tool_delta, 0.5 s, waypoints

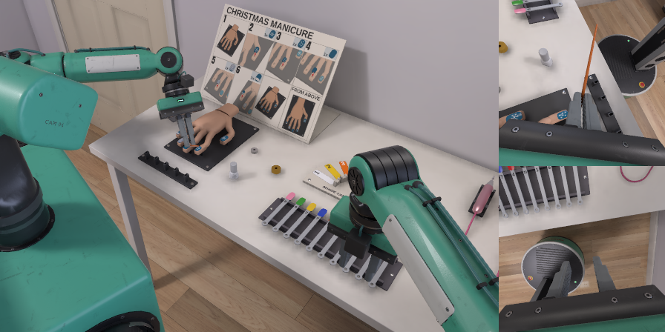R 180 609 432, 0 100 1, 81 0 -59, 36. L -155 708 887, 23 78 -58, -92 -1 -38, 4. Base. Camera 793, 0 67 75, 100 0 0

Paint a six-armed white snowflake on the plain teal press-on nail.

R500500499500501500500 L502499501500500500501 B500500500
